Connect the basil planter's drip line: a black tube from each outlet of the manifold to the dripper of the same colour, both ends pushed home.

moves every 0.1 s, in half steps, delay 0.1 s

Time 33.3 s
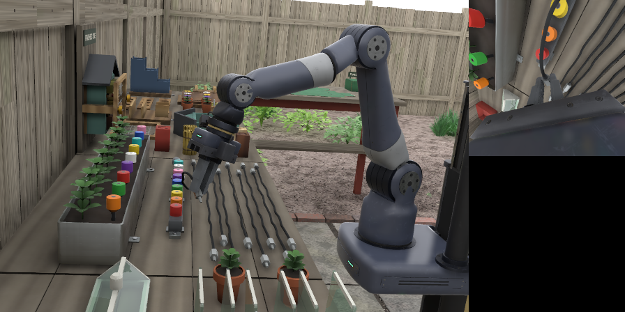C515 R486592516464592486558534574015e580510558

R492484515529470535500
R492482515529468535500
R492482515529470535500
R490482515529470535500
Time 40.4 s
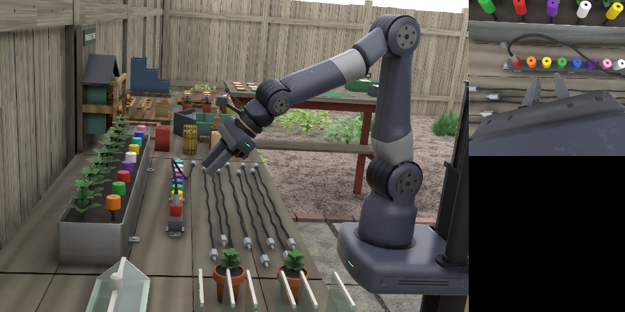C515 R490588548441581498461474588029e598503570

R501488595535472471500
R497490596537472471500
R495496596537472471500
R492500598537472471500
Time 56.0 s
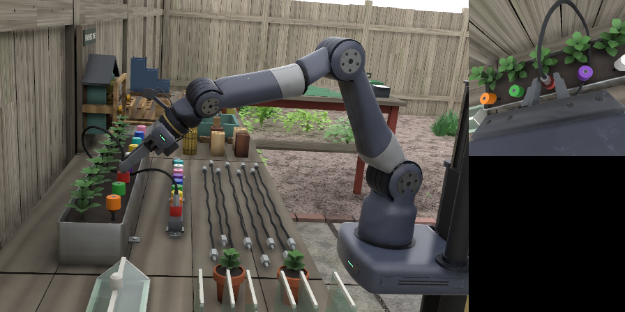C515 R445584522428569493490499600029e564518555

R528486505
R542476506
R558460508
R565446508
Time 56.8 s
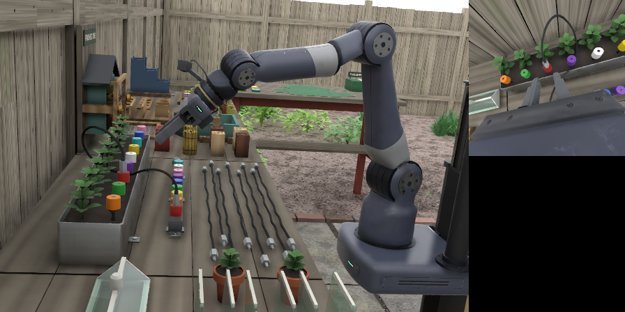C515 R466562525429570494489497599029e587506563

R553490579531472473500
R544512585533470471500
R540522588535470471500
R540522588535470471500
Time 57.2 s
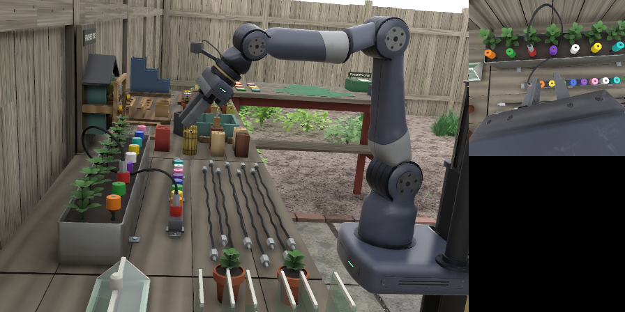C515 R476560540442581497470482593029e591505567

R538524588535470471500
R535526590535470471500
R530530587535470471500
R526532587535470469500
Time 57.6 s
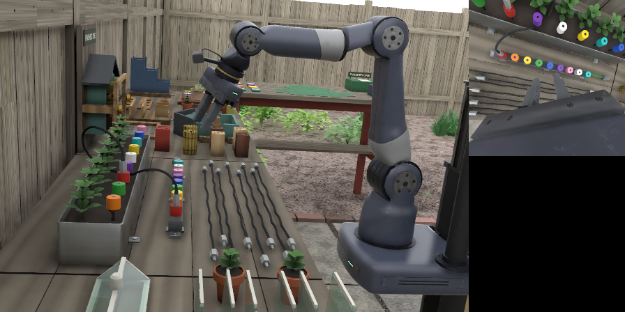C515 R486566561462592511441467574029e591505570

R520534584535470471500
R516536584535470471500
R512540586535472471500
R506542583533472473500
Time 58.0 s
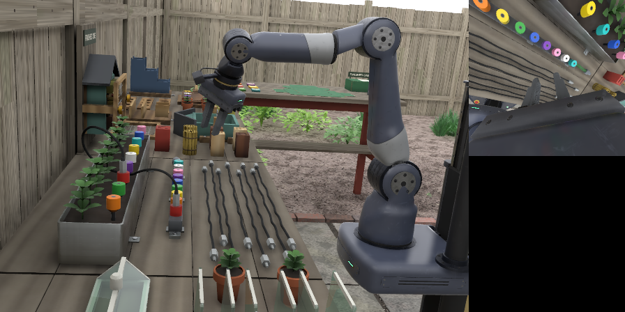C515 R490574580479593529419467549029e585506572

R502544581533470473500
R498548582535470471500
R494550580535470471500
R492550580535470473500
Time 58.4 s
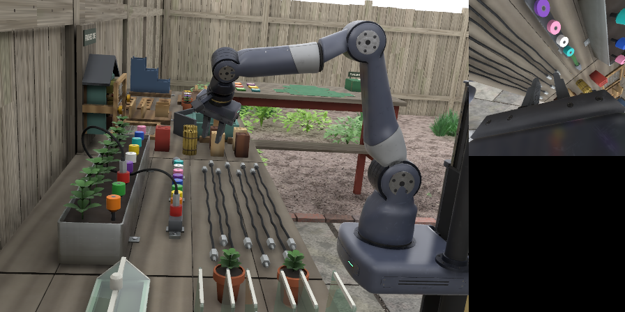C515 R490583596489588546406475525029e579509573

R492548580535470473500
R492550578533472475500
R493552568526480480500
R495554554517486488500
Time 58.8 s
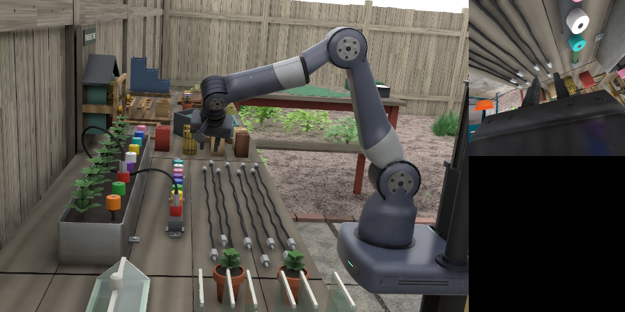C515 R488594613494576565400493498029e569513574

R497542534509492495500
R500528520
R501514508
hold
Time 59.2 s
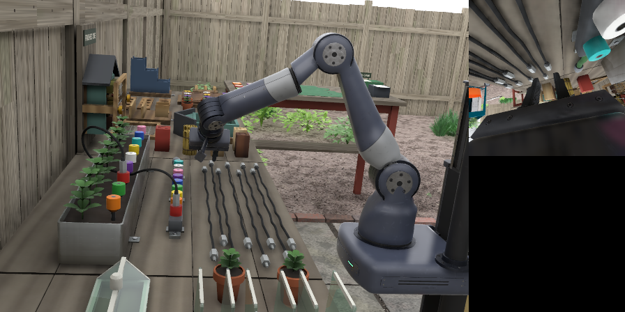C515 R487605622494571570400500491029e563517577

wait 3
R500498500
R500496498
hold
hold
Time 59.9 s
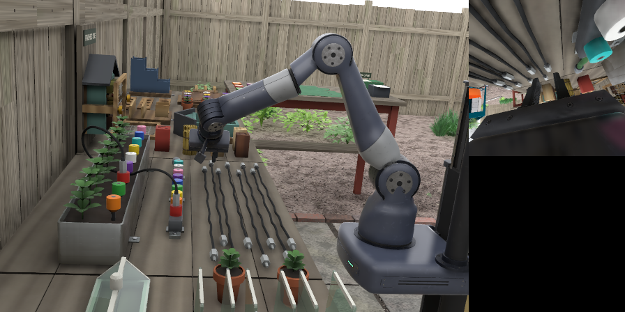C515 R487604621494571570400500491029e563517576

hold
R496512516500498500500
R491524531
R488532541502498500500
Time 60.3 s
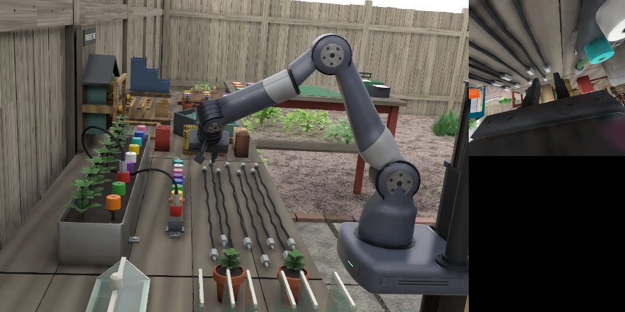C515 R486606623493571570400500490029e562517577

R488534541
R491532531500498500500
R496524516
R499512506
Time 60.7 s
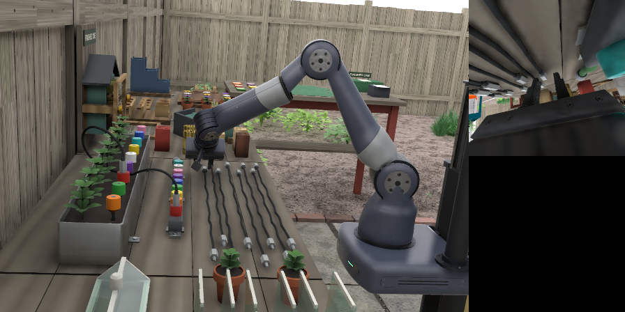C515 R484613631493571570401500489029e557521581

R500504502
R500504500
R500506500
R500506500
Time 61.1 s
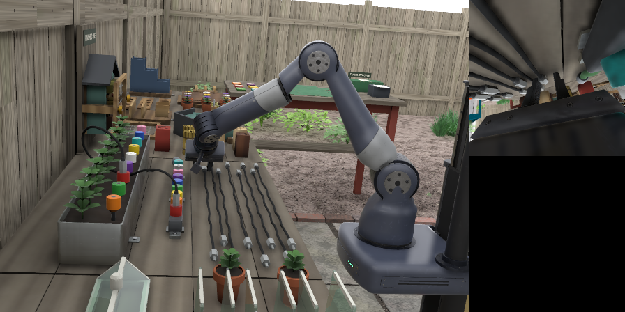C515 R484615631492571570401500489029e556522581

R502504500
R502502500
R502502500
R502502500500500500471
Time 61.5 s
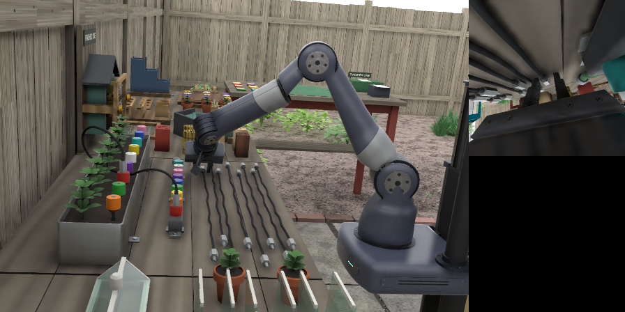C515 R484616631492570571401500489029e555523581

hold
hold
hold
hold
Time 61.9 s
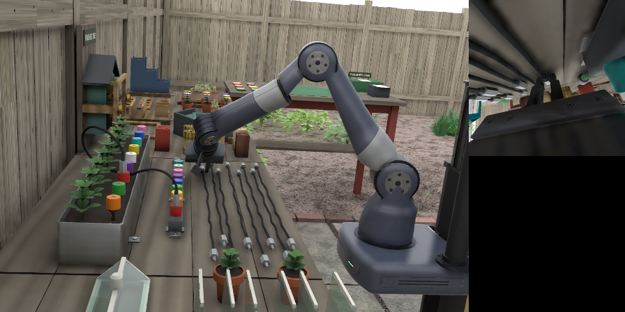C515 R484616631493570571401500489015e555523581

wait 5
R501480494
R503456486498500502500
R504434476491508507500
R503428468483516512500
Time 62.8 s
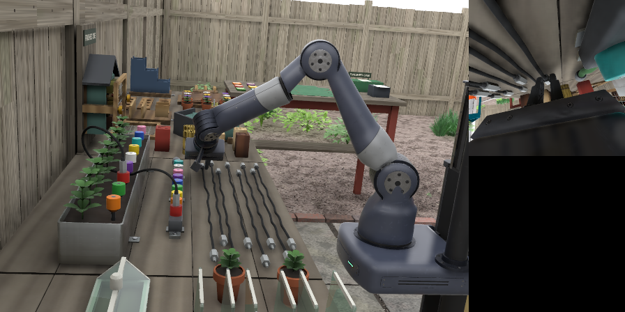C515 R484610629492571570401499490015e560519580

R501440466476522520500
R499460468472526523500
R497474472467528525500
R497480474465530525500
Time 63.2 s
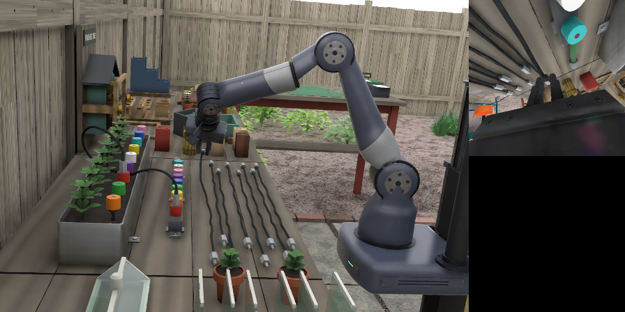C515 R484599623492580559401486506015e565516579

R497482474465530527500
R495484471465530529500
R495486471465532529500
R495488473465532527500
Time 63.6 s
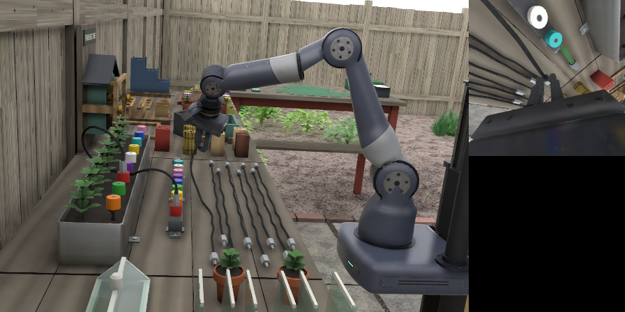C515 R482595616484592536412470538015e571512581

R493486473465532527500
R493484473465532529500
R493484473465532529500
R492484475465530529500
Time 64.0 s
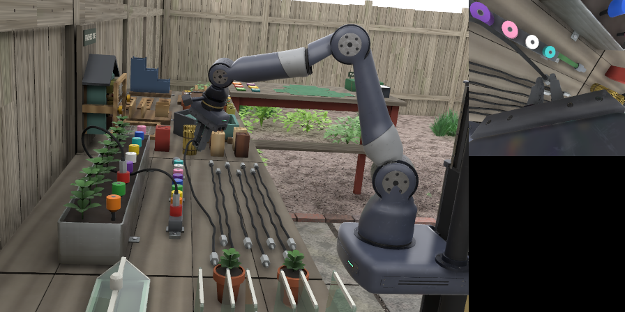C515 R481592611473594519430467563015e576510582

R492484475463530529500
R492482475463532529500
R490482475465532529500
R488484477467530527500
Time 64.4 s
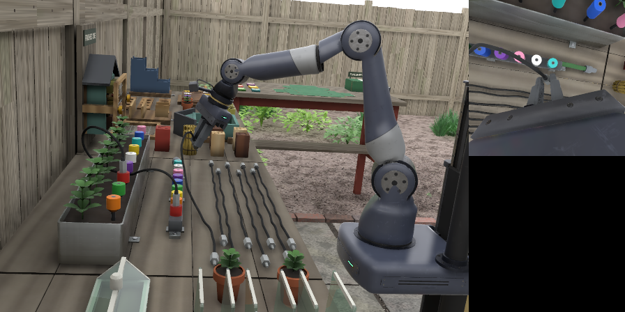C515 R479589605455589503455474585015e582507582

R486488479467528525500
R484494478467528525500
R476506480472526523500
R468518483476522520500
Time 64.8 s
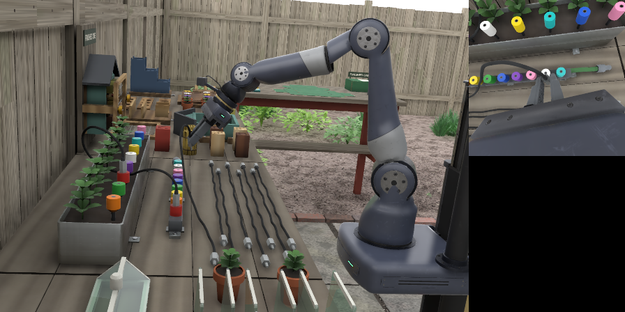C515 R475587600436577494482493598015e586506582

R467528489485512513500
R475530493493504505500
R486520497
R496506500
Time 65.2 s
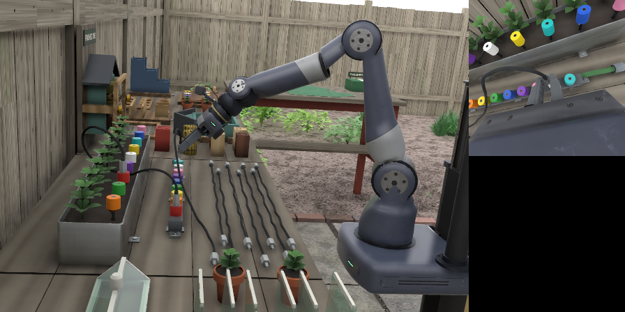C515 R468593597430571492490501600015e581508583

R500500500
hold
hold
R503504506
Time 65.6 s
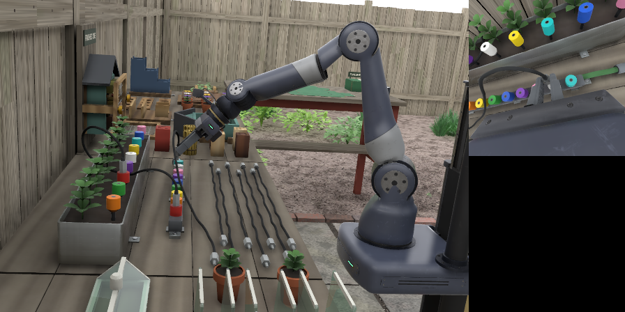C515 R468593597430571492490501600015e580508583

R505510511502502498500
R503512508
R502512502500500500500
R500512500
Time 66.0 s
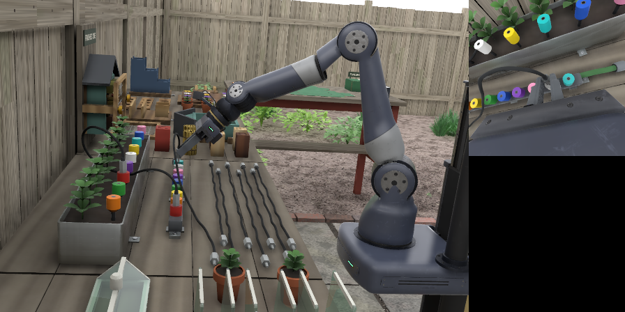C515 R469595599430571493491500600015e580509583

R500510502
R500510500
R502512500
R502514500
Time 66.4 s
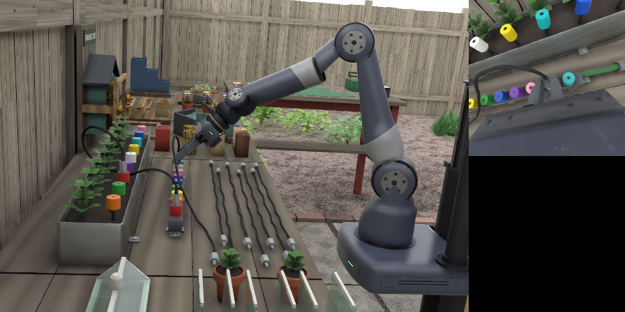C515 R469598599430571493491501600015e578509584

R500514502500500498500
R500514502
hold
hold
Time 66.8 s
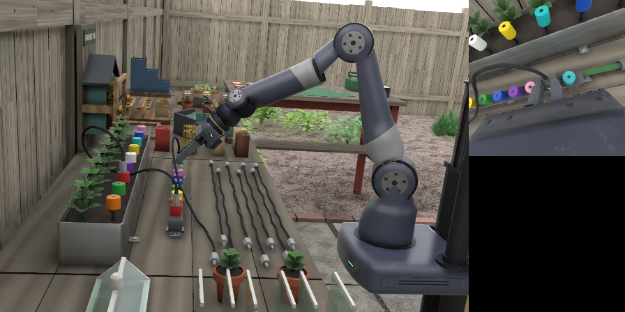C515 R469599599430571493491501600015e578509584

R500516502500500496500
R500522502501500494500
R500528502
R498534502501500492500
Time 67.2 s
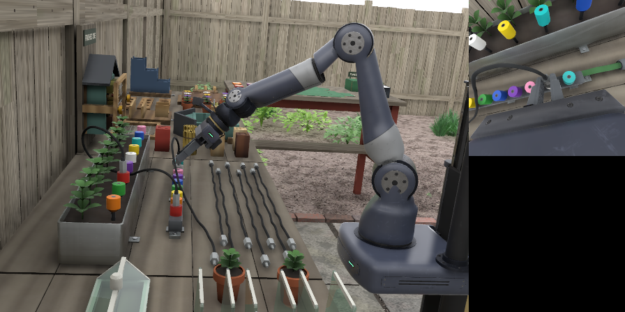C515 R469599599431572493491501600015e577510584

R498538502501500490500
R498544502
R498548502503500490500
R498550502501500488500
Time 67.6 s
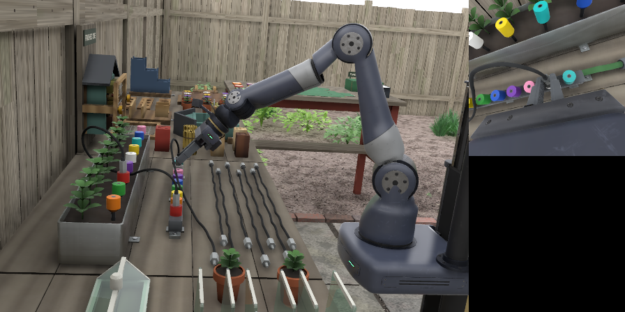C515 R469600599431572493491501600015e576510584

hold
hold
R498540502501502490500
R498528502501502492500
R500518502498500496500
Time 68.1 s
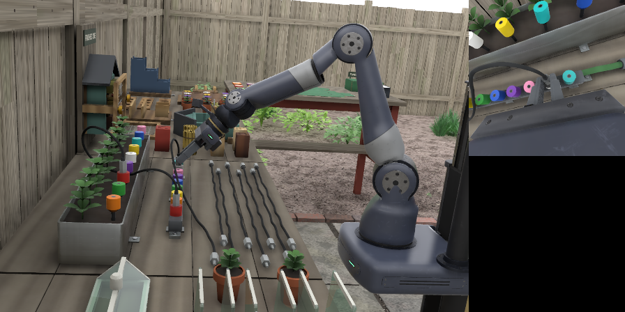C515 R469600599431572494491500600015e576510584

R500508502498500498500
R500502502500500498500
R500498502500500500500
hold
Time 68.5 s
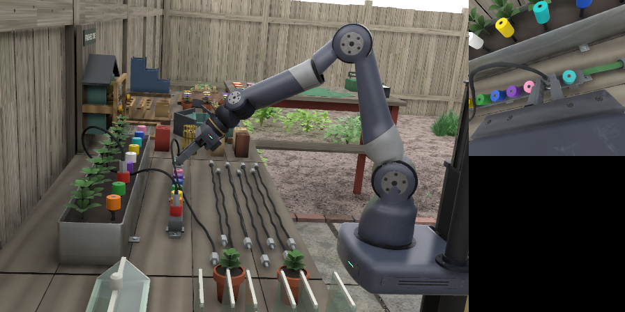C515 R469600599431572493491501600015e577510584

R500496502
hold
hold
R500498502500500502514
hold
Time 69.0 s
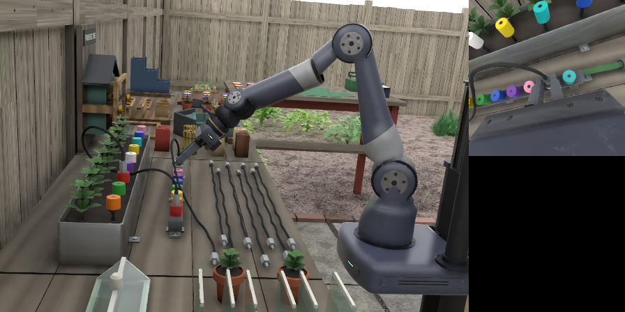C515 R469600599431572493491501600016e577510584

R502500502
R506500503
R508496501
R512492501
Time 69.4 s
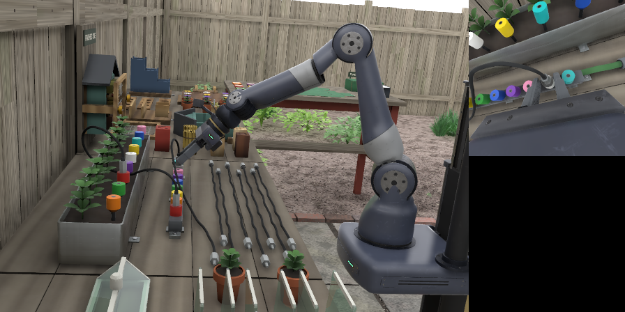C515 R469600599430571493491501600029e577510584

R526486503
R542478502500502500500
R557468492496506496500
R563464474489510489500
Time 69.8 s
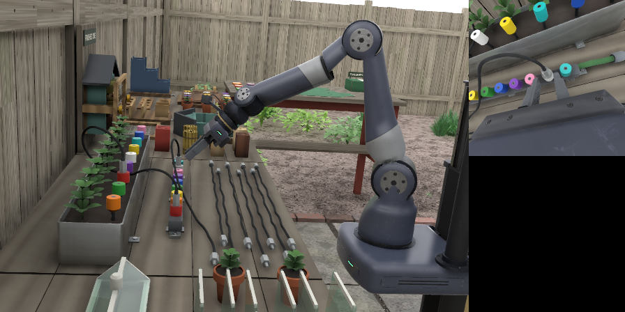C515 R476596599430572493492501600029e583507583

R549470449482520480500
R535478427475528471500
R524482418471532469500
R521484414471534469500
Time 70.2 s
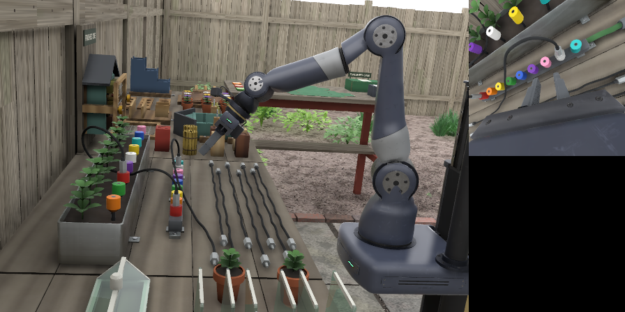C515 R485590586441581492510517598029e594504578

R521482412471534469500
R520482414469532469500
R521486412469532469500
R519490411469532469500
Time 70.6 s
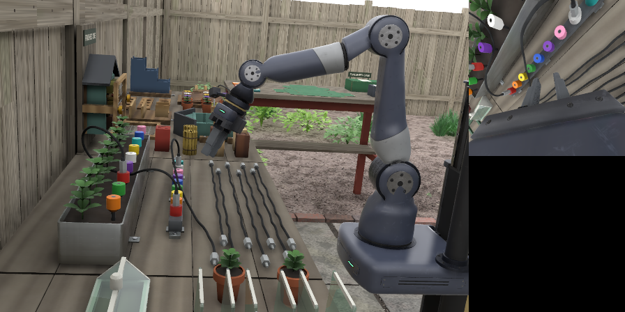C515 R490586564461591485543533584029e593504574

R519494413471532471500
R519498411469532471500
R517502411469532469500
R517508413469532469500
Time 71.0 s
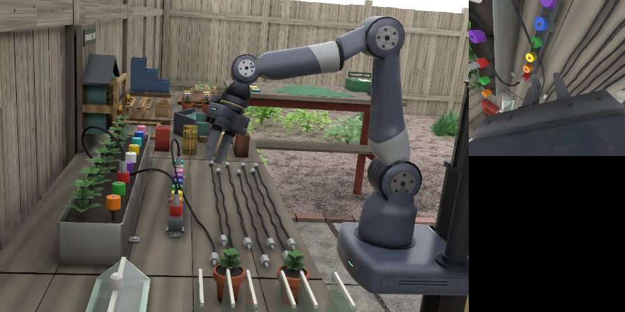C515 R494586545476593471569537562029e588505571

R514510415471532471500
R514514415471532471500
R515518413469532469500
R514520415469532469500
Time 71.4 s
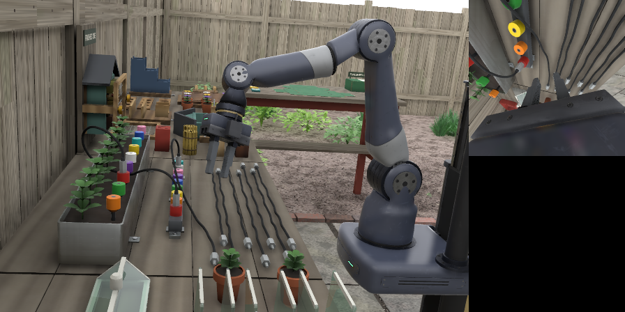C515 R496589528486590458587531538029e584507569

R512522415469532471500
R512524415469532471500
R510524417471532471500
R510526421472530473500
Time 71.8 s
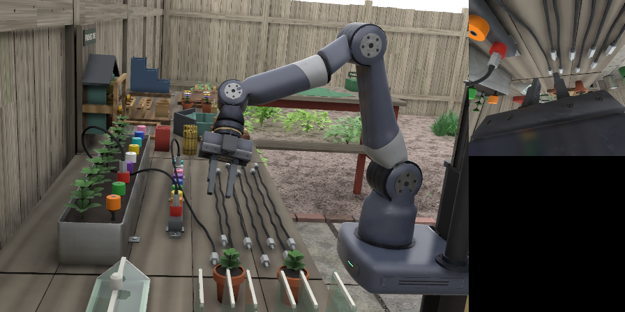C515 R499595506494579439599512506029e576510564

R507536430478524478500
R504544442483516484500
R502538462491508493500
R502526482
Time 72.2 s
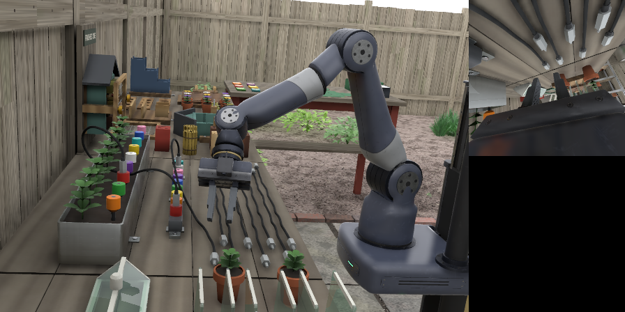C515 R500603494494572430600500492029e571513560

R501512494
hold
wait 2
R502498502
hold
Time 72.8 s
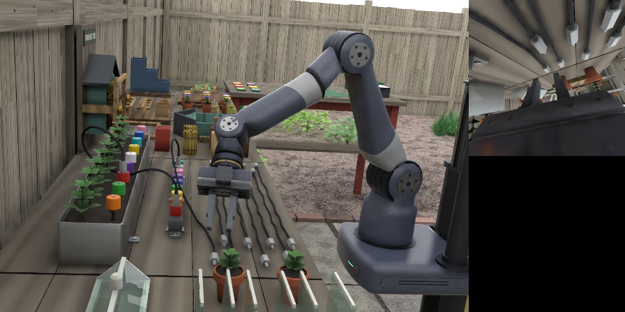C515 R500605492494571430600500492029e569515558

R502498502
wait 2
R499508490498496500500
R498518478498490500500
R497528468500486500500
R498530464500484500500
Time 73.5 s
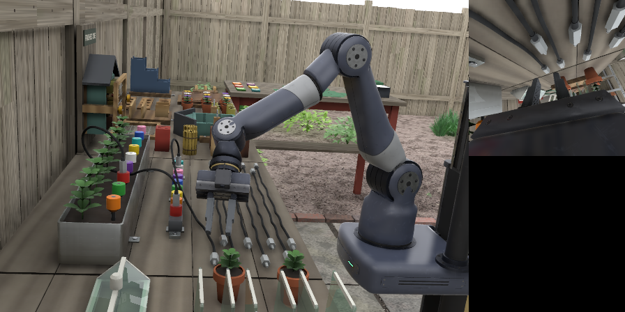C515 R499608489497571429600500496029e565518555

R497530470498488500500
R498528480498494500500
R501522490500496500500
R502514496500498500500
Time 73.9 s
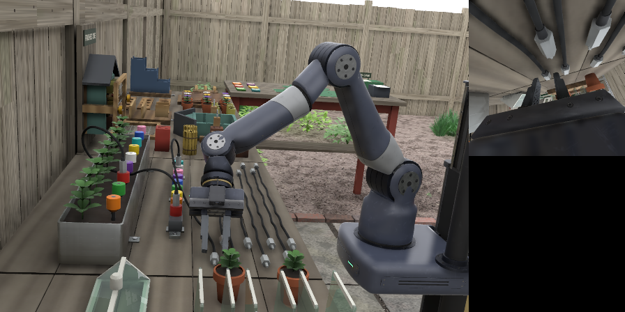C515 R499614483503570429600500504029e560522552

hold
hold
R502500502500500500471
hold
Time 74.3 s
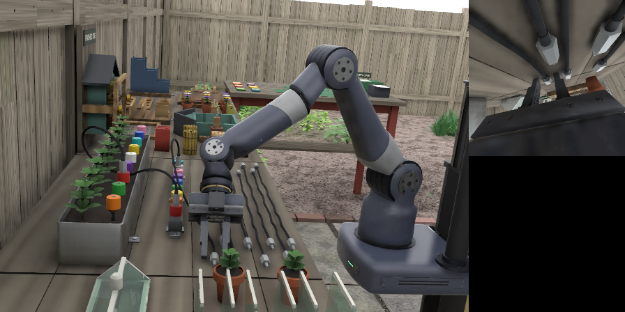C515 R499616483504570429600500505029e559523551

hold
hold
hold
hold
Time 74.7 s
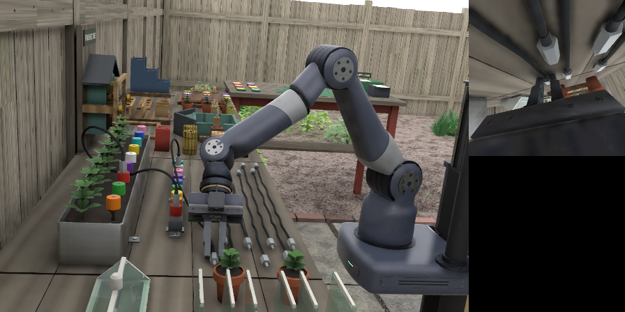C515 R499616483503570429600500505015e559523551

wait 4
R501480512
R501456526
R500436538502498502500
R500424546505496507500
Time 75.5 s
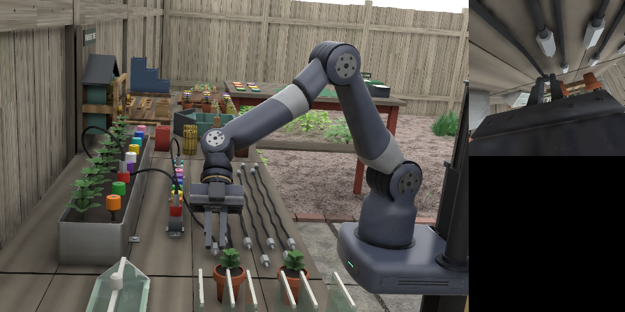C515 R499608487504571430600500505015e563519555

R499414554511488513500
R496412558518480520500
R497418556524474526500
R497422554527470533500
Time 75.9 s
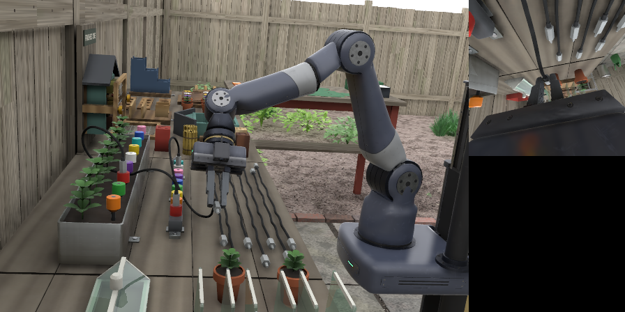C515 R498592498502578437598511516015e570514559

R495426552529468533500
R493426552529468533500
R493428552529470533500
R493428552529470533500
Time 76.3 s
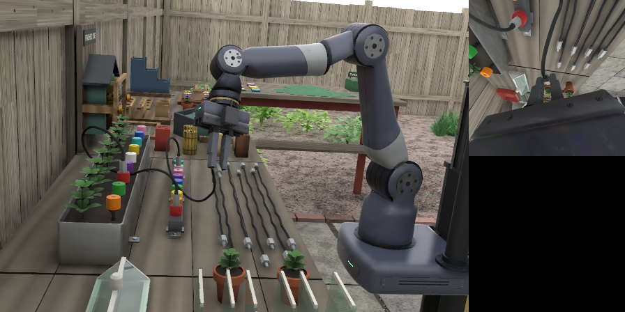C515 R496573510492590457584529546015e580509563

R487432551529468533500
R481434554529468535500
R474438558529468535500
R466444561529468533500
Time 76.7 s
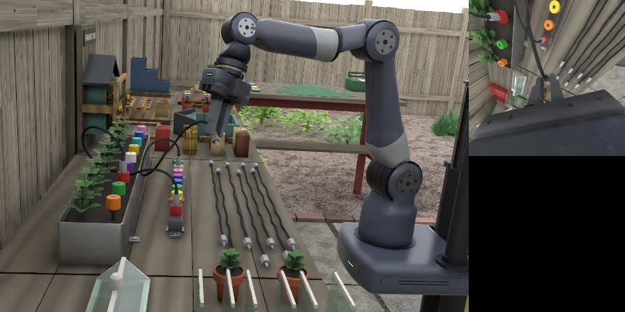C515 R492560520479594472564535569015e585507564

R456452564529470533500
R447458567527470535500
R435466572527468535500
R424476575529468533500
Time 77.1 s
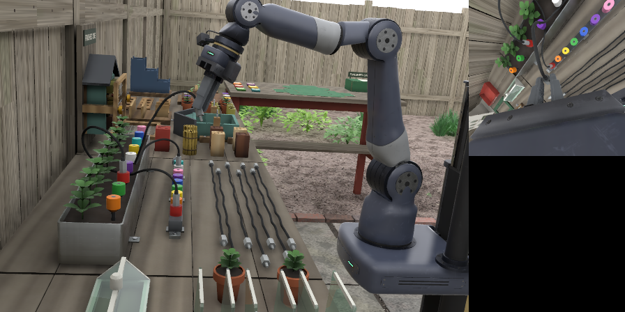C515 R482550534461591485536530588015e587506566

R412484580529468535500
R406488581529470535500
R404492581527470535500
R408502575525472533500
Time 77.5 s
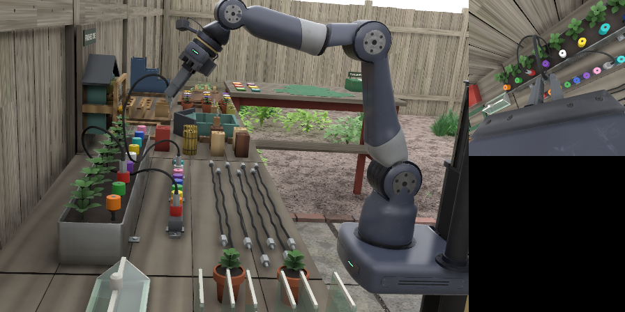C515 R462547552442581493508515599015e581508569

R424528557520478526500
R443556533512486517500
R462572514
R478572504
